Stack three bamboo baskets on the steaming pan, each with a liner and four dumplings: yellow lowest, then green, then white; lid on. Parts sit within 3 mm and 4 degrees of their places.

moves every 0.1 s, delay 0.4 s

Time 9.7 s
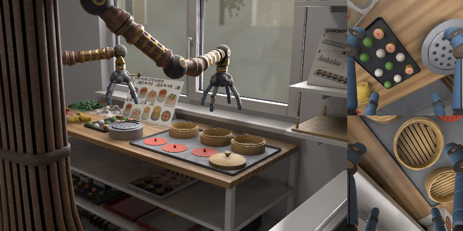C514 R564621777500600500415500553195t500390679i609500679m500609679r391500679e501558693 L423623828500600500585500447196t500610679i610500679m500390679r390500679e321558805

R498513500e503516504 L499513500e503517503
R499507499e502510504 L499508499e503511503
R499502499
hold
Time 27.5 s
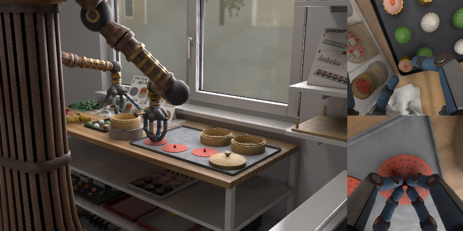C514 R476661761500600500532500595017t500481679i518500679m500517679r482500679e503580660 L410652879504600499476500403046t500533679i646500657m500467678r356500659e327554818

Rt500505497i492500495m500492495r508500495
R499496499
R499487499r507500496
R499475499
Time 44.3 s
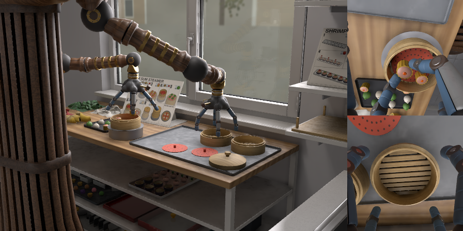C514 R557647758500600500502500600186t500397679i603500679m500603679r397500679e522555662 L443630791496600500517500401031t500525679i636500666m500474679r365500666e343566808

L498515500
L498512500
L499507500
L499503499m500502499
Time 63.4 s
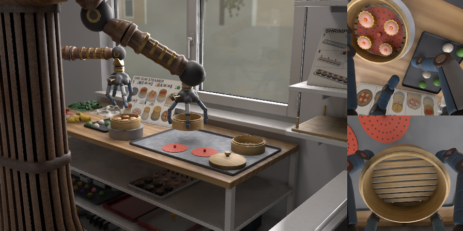C514 R516639769501600501502499600164t500407679i591500679m500591679r408500678e519560664 L422624815499600500408499461044t500531679i637500665m500468679r354500657e318550820

R455484510e493502525 L483521545500493499500i505500496
R466487508e494501521 L483522545500492499500i505500496
R479491505e496500514 L484525543500492499500i504500496
R491496501 L485527541501493499500i503500497
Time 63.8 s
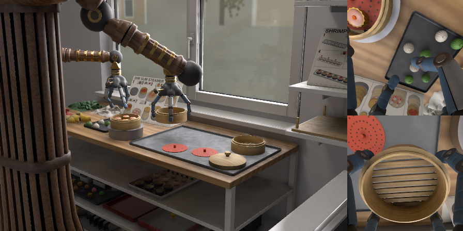C514 R494631774501600500501500600164t500407679i591500679m500591679r408500678e517561672 L414632836500600498413499451044t500531679i639500663m500468679r354500657e311551819

L488525534501494500500
L491521524501495500500
L495514513501497499500
hold
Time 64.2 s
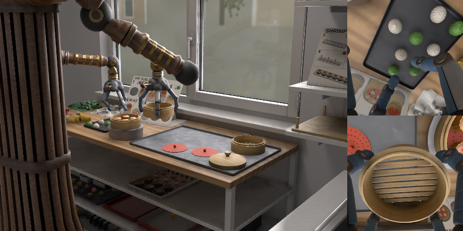C514 R479625778501600500501500600164t500407679i591500679m500591679r408500678e514562680 L407643856502600496419499441044t500531679i644500660m500468679r354500657e311552818

Ri492502501r508500501 L500500499
hold
hold
hold
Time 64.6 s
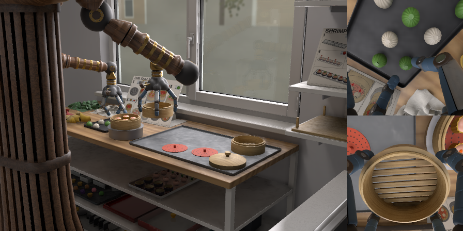C514 R478625778500600500501500600164t500407679i591500679m500591679r408500678e514562680 L403652868503600496424499435044t500531679i646500658m500468679r354500657e315555817

hold
R501499498 L501498498
hold
L501498499
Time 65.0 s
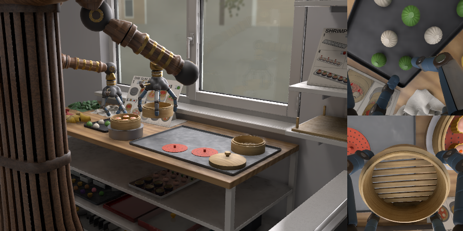C514 R478625778500600500501500600164t500407679i591501679m500591679r408499678e514562680 L403653868503600496424500435044t500531679i646500658m500468679r354500657e314555817

hold
hold
R488500502i492500501m499492501r508501501
R475501505
R461501509
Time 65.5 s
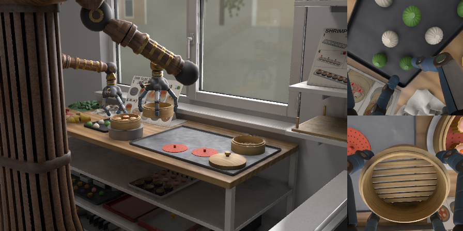C514 R479625778500600500501500600164t500407679i591501679m500591679r408499678e514562680 L404652867503600496424500435044t500531679i646500658m500468679r354500657e315555817

R452502512501499500500e485506530
R446503512e482506533
R446502512e479507534
R447502512e476507535
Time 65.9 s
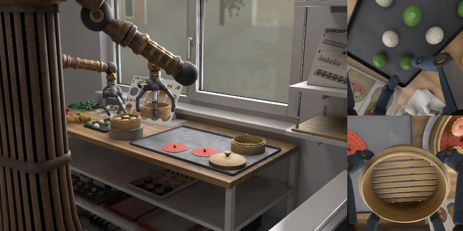C514 R472626780500600500501500600164t500407679i591500679m500591679r408499678e511564685 L404652867503600496424500435044t500531679i646500658m500468679r354500657e315555817

R449503512e476506533
R458502509
R471501506
R485503502 L500499498
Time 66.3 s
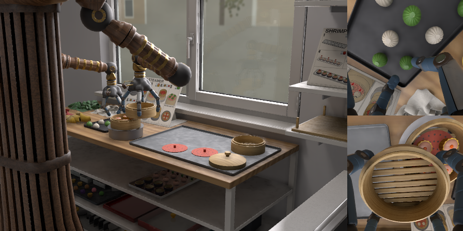C514 R452627785500600500500500600164t500407679i591500679m500591679r408499678e505566696 L404652868503600496424500435044t500531679i646500658m500468679r354500657e315555817

R496506499i492499501m501493501
R501508498
R501507499
R500505499
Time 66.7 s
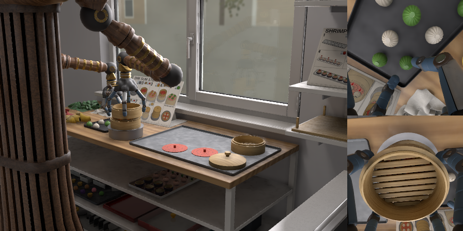C514 R434629790500600500500500600164t500407679i591501679m499590679r408500679e496569707 L404652868503600496424500435044t500531679i646500658m500468679r354500657e315555817

R500503499t500504501i494500501m500495501r506500501
Rt500501500i498500500m500498500r502500500
Rt500499500i501500500m500501500r499500500
Rt500499500i501500500m500501500r498500500
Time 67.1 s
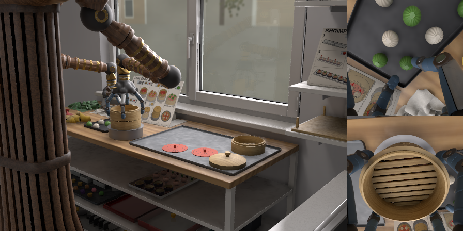C514 R432632790500600500500500600164t500407679i591500679m500590679r408500679e495570707 L404652867503600496424500435044t500531679i646500658m500468679r354500657e315556817

Rt500498500i502500500m500502500r498500500
Rt500497500i502500500m500503500r497500500
Rt500495500i506500500m500507500r495500500
Ri506500500m500507500r494500500
Ri505500500r496500500
hold
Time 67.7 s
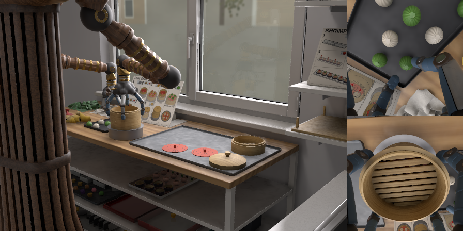C514 R432633790500600500500500600169t500404679i593500679m500592679r406500678e495571707 L404652868503600496424500435044t500531679i646500658m500468679r354500657e315556817

Rm500501500
hold
R500498498
R500490498
R501479498
R502465498e509482510
R504458495t500504500i497500500m500497500r504500500e519466514
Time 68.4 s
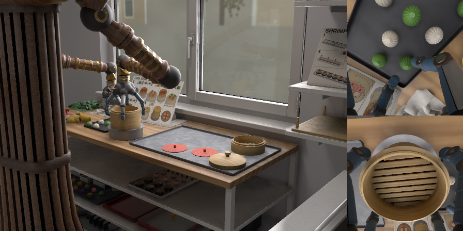C514 R432633790500600500500500600180t500400679i599500679m500599679r400500679e495570707 L404652868503600496424500435044t500531679i646500658m500468679r354500657e315556817

R512462490t500509500i491500500m500491500r509500500e525463507
R520473484t500512500i488500500m500488500r513500500e528466495
R529487475499500500500t500510500i488500500m500488500r513500500e528479479
R536499469t500506500i488500500m500488500r513500500e525493465
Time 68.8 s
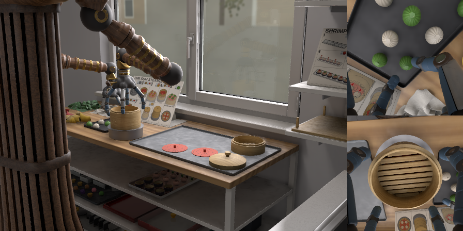C514 R433620790500600501500499600179t500401679i599500679m500599679r401500679e500563710 L404652868503600496424500435044t500531679i646500658m500468679r354500657e315556817

R538510467t500504500i488500500m500488500r513500500e521502457
R538516468t500504500i488500500m500488500r513500500e517504455
R536520469t500507500i488500500m500488500r513500500e514505455
R535522471t500509500i488500500m500488500r513500500e512504457
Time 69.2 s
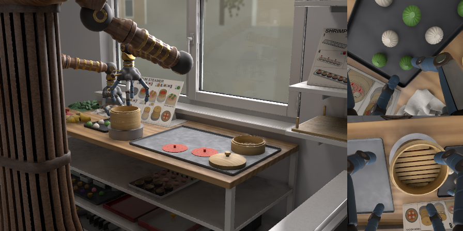C514 R445613780500600501500499600152t500413679i585500679m500585679r416500678e512554701 L404652867503600496424500435044t500531679i646500658m500468679r354500657e315556817

R534524471t500509500i488500500m500488500r512500500e510503458
R534525471t500509500i488500500m500488500r512500500
R534526471t500509500i488500500m500488500r512500500
R534526472t500511500i488500500m500488500r512500500
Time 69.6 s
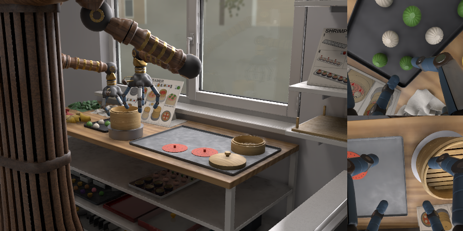C514 R459620769500600501500499600134t500419679i573500679m500573679r429500678e517555685 L404652867503600496424500435044t500531679i646500658m500468679r354500657e315555817

R533526472t500512500i488500500m500488500r512500500e498506461
R532527472t500512500i488500500m500488500r511500500e496507462
R532527472t500512500i488500500m500488500r511500500
R533527472t500512500i488500500m500488500r511500500
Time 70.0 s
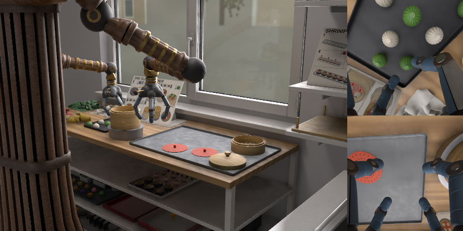C514 R474632756500600500500500600109t500430679i559500679m500559679r443500679e520557665 L404652867503600496424500435044t500531679i646500658m500468679r354500657e315556817

R532526472t500512500i488500500m500488500r511500500
R531524474t500512500i488500500m500488500r512500500
R525519479t500512500i488500500m500488500r512500500
R517513485t500513500i488500500m500487500r512500500
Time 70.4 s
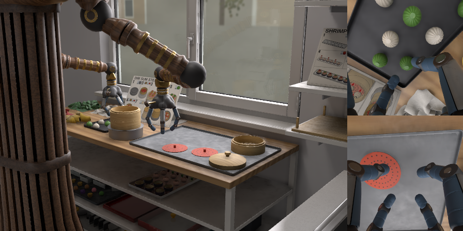C514 R488644744500600500500500600080t500445679i545500679m500545679r457500679e519559647 L404652867503600496424500435044t500531679i646500658m500468679r354500657e315556817

R508506492t500513500i494500500m500494500r505500500
Rt500513500i494500500m500494500r506500500
Rt500501499i497500499m500497499r503500499
Rt500503498i491500497m500490497r509500497
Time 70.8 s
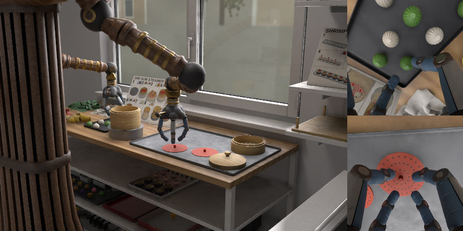C514 R501654734500600500500500600047t500462679i529500679m500529679r471500679e517558633 L404652867503600497424500435044t500531679i646500658m500468679r354500657e315556817

Rt500505500i498500500m500498500r501500500
Rt500505500i497500499m500497499r503500499
Rt500504499i497500498m500497498r503500498
Rt500502500i501500501m500502501r498500501
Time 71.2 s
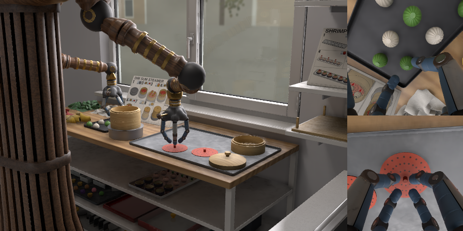C514 R502655733500600500500500600033t500471679i524500679m500524679r476500679e517558633 L404652867503600496424500435044t500531679i646500658m500468679r354500657e315555817

Rm500503501
Ri503500502
hold
hold
R498503499
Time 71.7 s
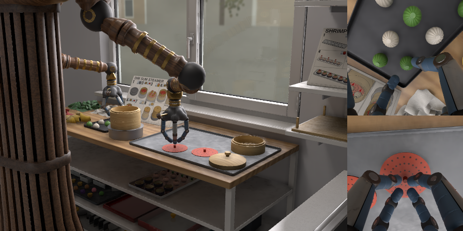C514 R502655733500600500500500600024t500477678i521500678m500521678r479500678e517558633 L404652867503600497424500435044t500531679i646500658m500468679r354500657e315555817

R498508499
R499512499
R499513499
R499510500
R499504500
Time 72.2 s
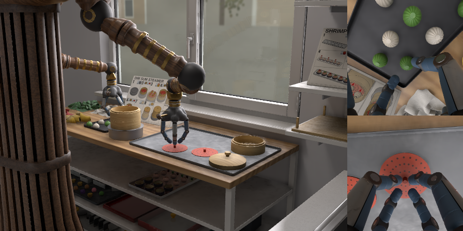C514 R502656733500600500500500600026t500478679i522500679m500523679r477500679e517558633 L404652867503600497424500435044t500531679i646500658m500468679r354500657e315555817

R499501499
Rt500502500i497500500m500498500r503500500
Rt500505500i495500500m500495500r505500500
R500499500i495500500r505500500
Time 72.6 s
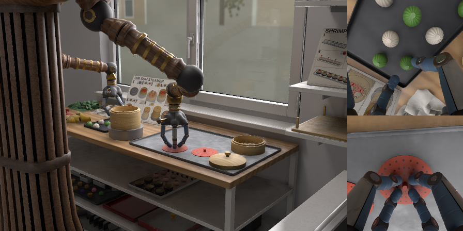C514 R501661733500600500500500600026t500478679i522500679m500523679r477500679e516561634 L404652867503600497424500435044t500531679i646500658m500468679r354500657e315556817

Rt500505500i494500500m500495500r505500500
Rt500505500i494500500m500495500r505500500
Rt500505500i494500500m500495500r506500500
Rt500505500i493500499m500495500r506500500
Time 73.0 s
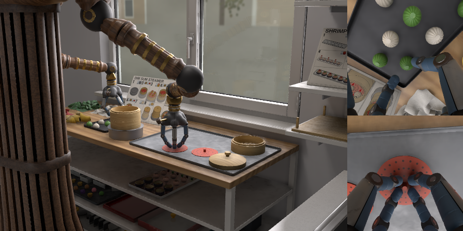C514 R501661733500600500500500600020t500481679i520500679m500520679r480500679e516561633 L404652867503600497424500435044t500531679i646500658m500468679r354500657e315555817

Rt500499500i493500499m500494500r501500499
Rt500503498i495500497m500496498r505500497
Rt500506497i492500495m500492495r509500495
R499499499t500506497m500494495r510500495
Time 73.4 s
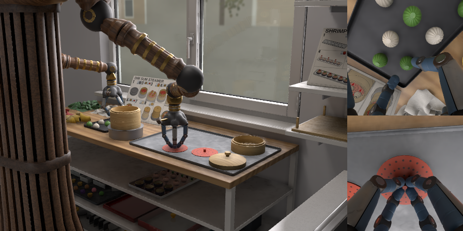C514 R502661733500600500500500600010t500486679i514500680m500515680r485500680e516561634 L404652867503600496424500435044t500531679i646500658m500468679r354500657e315555817

R499492499i494500496m500495496r508500496
R498484500e506492503
R491478506t500504498m500494497
R484474512i493500496
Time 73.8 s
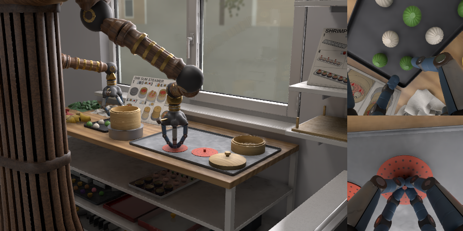C514 R501661733500600500500500600008t500486679i513500680m500514679r485500680e516561634 L404652867503600496424500435044t500531679i646500658m500468679r354500657e315556817

R476469518500499500500
R471465523i492500496m500493496r508499496
R468465525
R467466525
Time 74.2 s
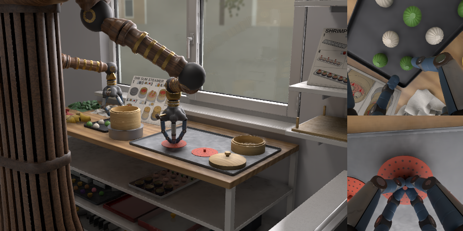C514 R499654735500600500500500600008t500487679i513500679m500515679r486500679e518559634 L404652867503600497424500435044t500531679i646500658m500468679r354500657e315556817

R466467525t500505497r507499496e504497540
R466468526
R466469527
R464471528
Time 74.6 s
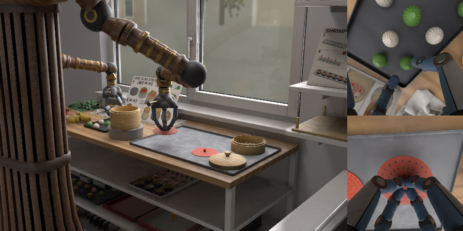C514 R487639745501600500499500600008t500486679i513500679m500514679r486500679e520558644 L404652867503600496424500435044t500531679i646500658m500468679r354500657e315556817

R463473528500499500500
R463476529e492497550
R462479529e490496551
R461482530e486497551
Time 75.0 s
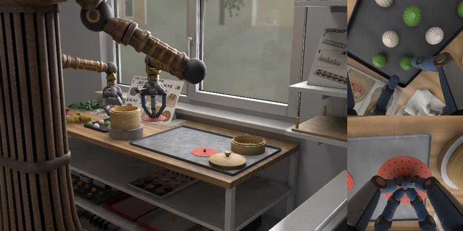C514 R473626757501600500499500600008t500487679i513500679m500514679r486500679e520557662 L404652867503600496424500435044t500531679i646500658m500468679r354500657e315556817

R460488531e482499550
R459494532e478500548
R460504531e475502544
R463511528501499501500e475504537
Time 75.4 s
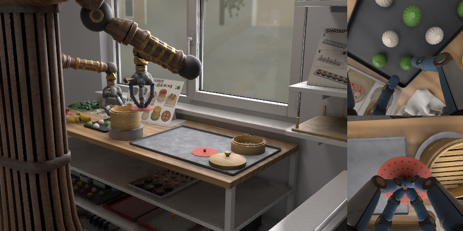C514 R456616770501600500498500600008t500487679i513500679m500514679r486500679e517556683 L404652867503600496424500435044t500531679i646500658m500468679r354500657e315556817

R472515521e479506526
R482515513e485506515
R492509506
hold
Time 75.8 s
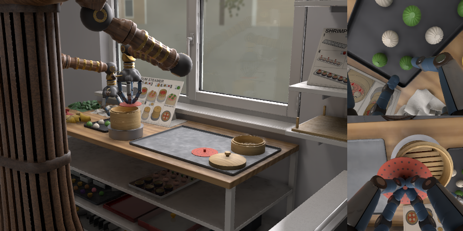C514 R437616786500600499498501600008t500487679i513500679m500514678r486500679e505557708 L404652868503600496424500435044t500531679i646500658m500468679r354500657e315555817

Rt500504498i493499497m501495498r505498498
Rt500503498i494499497m501496498r504498498
hold
Rt500504498
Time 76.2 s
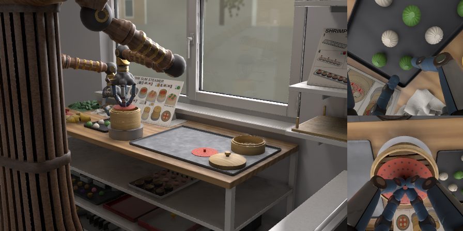C514 R432620790500600500498500600008t500487679i513501679m500514678r487501679e501558713 L404652868503600496424500435044t500531679i646500658m500468679r354500657e315555817

R501500498r503498498
R502500498
hold
hold
hold
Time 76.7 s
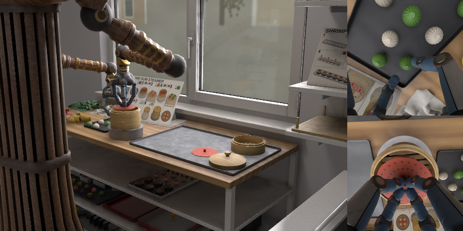C514 R432620790500600500498500600009t500486679i513500679m500514679r486500679e501558712 L404652868503600496424500435044t500531679i646500658m500468679r354500657e315555817

R500505499
R500512498 L500500499
R500518498 L500504498
R500519499 L500510498
R500517499 L500514498
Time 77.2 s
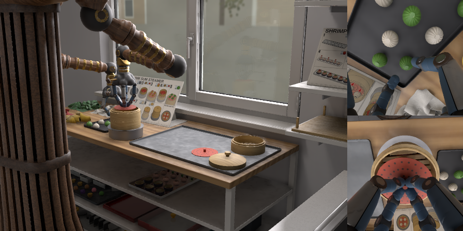C514 R432620790500600500498500600008t500486679i513500679m500514679r486500679e501558712 L404652867503600496424500435044t500531679i646500658m500468679r354500657e315555817

R500513498 L500515499
R501508498 L500511498
R501504499 L500505498e507499501
hold
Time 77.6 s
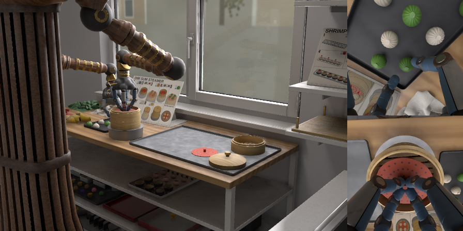C514 R432628790500600500497500600008t500486679i513500679m500514679r486500679e500561711 L404655867503600496424500435044t500531679i646500658m500468679r354500657e315557816

Ri494498497m502496498r503499499 L499499499
hold
Rt500502499i497499498m501498499r502500499 L500499499t500495500m500505500
Rt500501500i500501500m499500500r500500499
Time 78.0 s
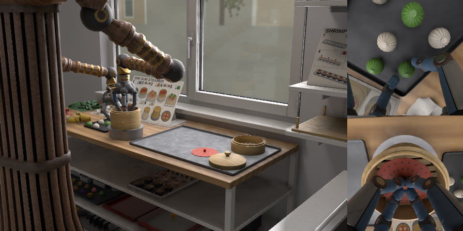C514 R433632790500600500498500600008t500486679i513500679m500514679r486500679e499563709 L404660867503600496424500435044t500531679i646500658m500468679r354500657e317558816

Rt500499500i501500500m499501500r499500500 Lt500495500m500505500
Rt500498500i502500500m500502500r498500500 Lt500495500m500506500
Rt500497500i502500500m500502500r498500500 Lt500495500m500505500
Rt500497500i503500500m500503500r497500500 Lt500499499m500502499
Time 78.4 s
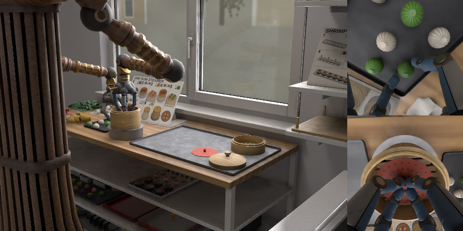C514 R432632790500600500498500600009t500486679i514500679m500514679r486500679e499563709 L404660868503600496424500435040t500529679i646500658m500470679r354500657e317558816

Rt500496500i506500500m500504500r496500500 Lt500498498i497500503m500504497r503500503
Li494500505r506500505
Ri503500500 Lt500496499i493500506m500505498r507500506
Li496500503
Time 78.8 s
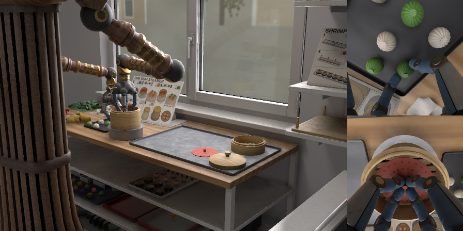C514 R432632790500600500498500600012t500484679i515500679m500516679r484500679e499563710 L404660867503600496424500435031t500525679i646500658m500474680r354500657e317558816

R500494498 L500492498i496500503r505500504
R500484498e504491506 L500482498
R506476496500498500500 L502469494
R516473493500496500500 L506457486i498500502r502500501
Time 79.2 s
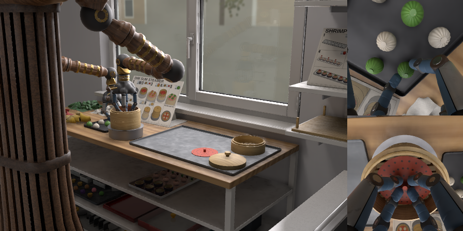C514 R432632790500600500498500600020t500480679i520500679m500519679r480500679e499563710 L404660868503600496424500435031t500525679i641500662m500475678r359500662e317558816

R528477488500494500500t500495500i505500500m500505500r495500500 L509452477500502501500e493483508
R541484482500492500500t500489500i510500500m500511500r489500500 L513455469500506501500e497483508
R549492479500491500500t500485500i515500500m500516500r484500500 L516459464499510500500i501500499e501486507
R551497479499491500500t500483500i518500500m500518500r482500500 L517464461499514500500e504487507
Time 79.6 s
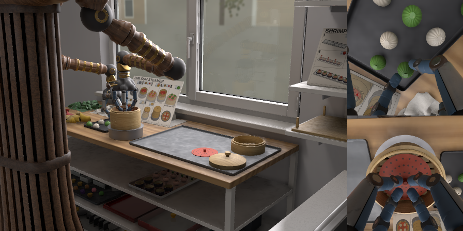C514 R433626790500600500496500600020t500480679i520500679m500520679r480500679e501560710 L404653867503600497424500435030t500524679i637500665m500475679r363500665e314556817

R550499480499491500500t500482500i519500500m500519500r481500500 L518467459499516501500
R550501480500491500500t500482500i520500500m500519500r481500500 L519471456499516501500i499500500
R550503479500491499500t500482500i520500500m500520500r480500500e518488465 L519474454499516500500
R550504479499491499500t500482500i519500500m500520500r481500500e516486467 L520478452499516500500
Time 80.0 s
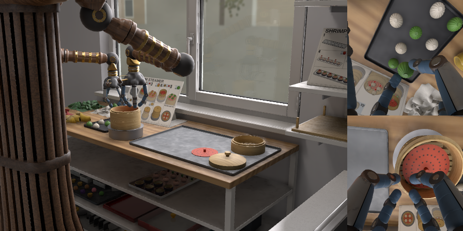C514 R452619782500600501483499599044t500468679i531500679m500531679r469500679e514554695 L410632853503600497417501444029t500524679i637500666m500475679r365500666e310548821

R550505480499491500500t500482500i519500500m500519500r481500500e514487468 L521482451499516500500
R549506480500491500500t500482500i519500500m500519500r481500500e511489468 L521487450499516500500
R549507480500491499500t500482500i519500500m500519500r481500500e509491469 L521493450499516500500
R549507480500492499500t500482500i519500500m500519500r481500500e508490472 L521500450500515500500
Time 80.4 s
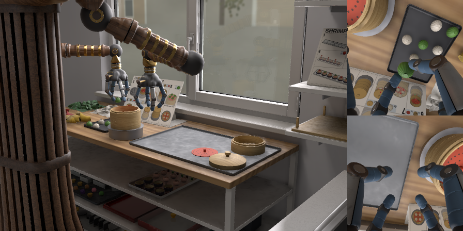C514 R471620774500600501471499596083t500448679i551500679m500550679r449500679e521550682 L417621836502600497407500462029t500524679i636500665m500475679r365500666e312545822

R549508480500492500500t500482500i519500500m500519500r481500500e507489474 L517506456500513500500
R549508480500491500500t500482500i519500500m500519500r481500500 L512509468499511500500
R548508480500491499500i514500499 L507508481499507500500
R547508481500491499500t500493499 L502504492
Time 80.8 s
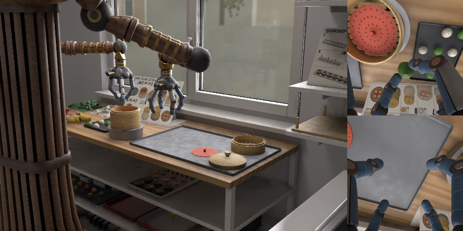C514 R493623766500600500458500591128t500426679i573500679m500573679r427500679e526545666 L426616815501600496401500486029t500524679i636500665m500475679r365500666e321543823

R547509481500491499500
R547510481500492499500e502493487 L498500500
R548510480500492499500e502492489
R548510480500491499500e501495491
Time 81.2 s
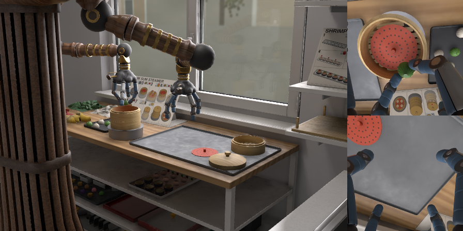C514 R518627756500600500445500583174t500403679i597500679m500597679r404500679e528541652 L432619800499600496400500502029t500524679i636500665m500475679r365500666e330546822

R548510480500491499500e501497494
R547510481500491499500e501498498
R547510481500492499500e500499500
R547510481500492499500e500500503
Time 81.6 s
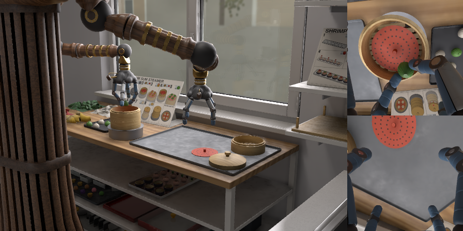C514 R539632747500600500434500575176t500402679i598500679m500598679r403500679e529538645 L432619800500600496400500502029t500524679i636500665m500476679r365500666e330546822

R547511481500491499500e500501506
R547512480500491499500e500502509
R547512481501491499500e500503513
R546512481500492499500e500504518
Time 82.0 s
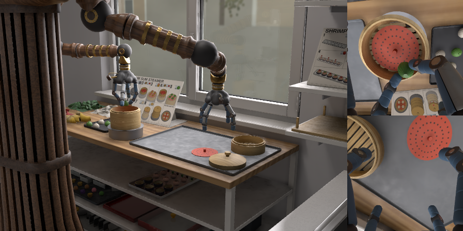C514 R558637740499600500425500567176t500402679i598500679m500598679r403500679e529537643 L432619800500600496400500502029t500524679i636500665m500476679r365500666e330546822

R540510484500493499500
R530508488500494499500
R518504492500496498500
R506501496
